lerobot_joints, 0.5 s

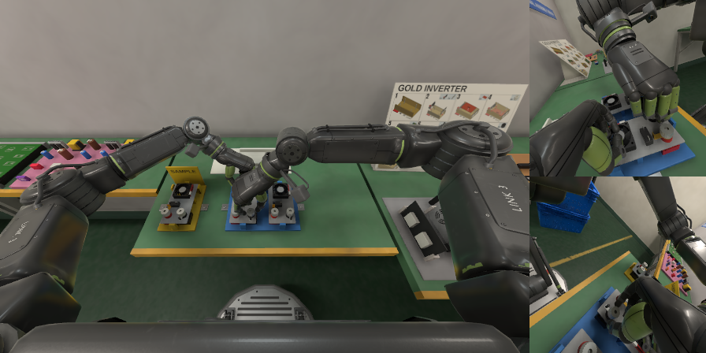R joints 89 27 -96 111 103 -51 -28, 341 39 54, 0 0 -100, -26 96 -1, 13, tips 14 27 124, 15 67 125, 6 43 71, -10 41 61, -22 40 56. L joints 70 36 -75 86 120 -72 -40, 421 59 41, -40 -14 -90, -6 99 -13, 0, tips 18 -38 105, 19 -56 108, 6 -44 74, -10 -40 66, -21 -39 60. Torso joints 330. Base. Head 0 50. Camera 98 0 491, 64 0 -77, 0 -100 0
{"right_j1.pos": 89.5, "right_j2.pos": 26.9, "right_j3.pos": -95.8, "right_j4.pos": 110.9, "right_j5.pos": 103.4, "right_j6.pos": -50.8, "right_j7.pos": -27.7, "right_grip.pos": 14, "right_thumb_x.pos": 14.4, "right_thumb_y.pos": 26.7, "right_thumb_z.pos": 124.5, "right_index_x.pos": 14.8, "right_index_y.pos": 66.7, "right_index_z.pos": 125.2, "right_middle_x.pos": 6.2, "right_middle_y.pos": 43.2, "right_middle_z.pos": 71.0, "right_ring_x.pos": -10.2, "right_ring_y.pos": 40.6, "right_ring_z.pos": 61.5, "right_little_x.pos": -21.9, "right_little_y.pos": 39.6, "right_little_z.pos": 56.2, "left_j1.pos": 69.8, "left_j2.pos": 36.2, "left_j3.pos": -74.9, "left_j4.pos": 85.8, "left_j5.pos": 120.1, "left_j6.pos": -72.0, "left_j7.pos": -39.6, "left_grip.pos": 0, "left_thumb_x.pos": 17.7, "left_thumb_y.pos": -38.0, "left_thumb_z.pos": 105.3, "left_index_x.pos": 18.7, "left_index_y.pos": -56.3, "left_index_z.pos": 107.6, "left_middle_x.pos": 6.4, "left_middle_y.pos": -43.5, "left_middle_z.pos": 73.8, "left_ring_x.pos": -9.7, "left_ring_y.pos": -40.3, "left_ring_z.pos": 65.8, "left_little_x.pos": -21.5, "left_little_y.pos": -39.2, "left_little_z.pos": 60.1, "t1.pos": 330.4, "forward.pos": 0.0, "left.pos": 0.0, "turn_left.pos": 0.0, "pan.pos": -0.1, "tilt.pos": 50.0}

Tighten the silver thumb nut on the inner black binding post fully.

{"right_j1.pos": 85.9, "right_j2.pos": 21.1, "right_j3.pos": -91.1, "right_j4.pos": 100.0, "right_j5.pos": 116.7, "right_j6.pos": -66.2, "right_j7.pos": -58.9, "right_grip.pos": 13, "right_thumb_x.pos": 14.6, "right_thumb_y.pos": 26.6, "right_thumb_z.pos": 124.5, "right_index_x.pos": 14.6, "right_index_y.pos": 66.4, "right_index_z.pos": 125.2, "right_middle_x.pos": 6.0, "right_middle_y.pos": 43.1, "right_middle_z.pos": 74.0, "right_ring_x.pos": -10.0, "right_ring_y.pos": 40.0, "right_ring_z.pos": 65.7, "right_little_x.pos": -20.9, "right_little_y.pos": 39.6, "right_little_z.pos": 58.2, "left_j1.pos": 69.4, "left_j2.pos": 36.1, "left_j3.pos": -75.0, "left_j4.pos": 85.6, "left_j5.pos": 120.0, "left_j6.pos": -71.9, "left_j7.pos": -39.9, "left_grip.pos": 0, "left_thumb_x.pos": 14.5, "left_thumb_y.pos": -34.6, "left_thumb_z.pos": 108.1, "left_index_x.pos": 18.7, "left_index_y.pos": -56.4, "left_index_z.pos": 107.6, "left_middle_x.pos": 6.4, "left_middle_y.pos": -43.6, "left_middle_z.pos": 73.6, "left_ring_x.pos": -9.7, "left_ring_y.pos": -40.3, "left_ring_z.pos": 65.6, "left_little_x.pos": -21.3, "left_little_y.pos": -39.2, "left_little_z.pos": 60.2, "t1.pos": 329.3, "forward.pos": -0.1, "left.pos": 0.0, "turn_left.pos": 0.0, "pan.pos": -0.1, "tilt.pos": 50.0}
